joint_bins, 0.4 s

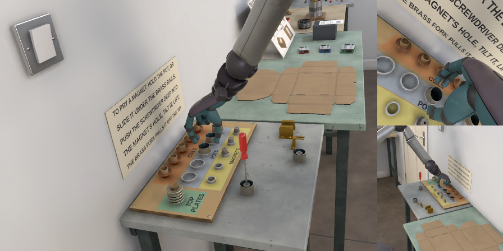R joints -8 63 -20 86 -69 -20 74, 670 -25 59, 1 0 -100, 99 11 1, 43, tips 15 18 125, 24 76 126, 6 77 125, -10 41 65, -21 40 59. Torso joints 787. Base. Camera 242 772 554, 46 -77 -44, -88 -44 -15

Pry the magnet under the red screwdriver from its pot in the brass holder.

88 115 101 190 205 85 62 116 128 128 128 128 128 128 128 128 128 128 128 129 128 127 128 128 128 128 128
